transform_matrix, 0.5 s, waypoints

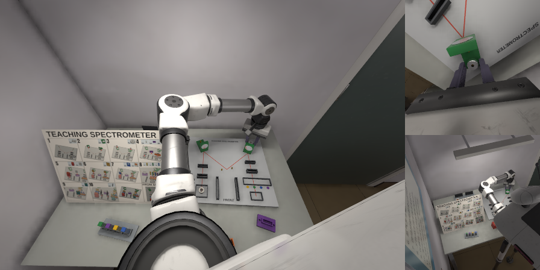R 599 -418 44, 0 -1 -100, 76 65 0, 31. Base. Head -20 48. Camera 244 -27 612, 63 -23 -74, -34 -94 0
matrix: -0.645 0.764 0.000 0.599 0.764 0.645 -0.007 -0.418 -0.005 -0.004 -1.000 0.044; gripper: 0.031
base: 0.000 0.000 0.000
head: -0.348 0.836

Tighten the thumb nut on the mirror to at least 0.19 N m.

matrix: -0.961 -0.278 0.000 0.599 -0.278 0.961 -0.005 -0.418 0.001 -0.005 -1.000 0.044
head: -0.350 0.837
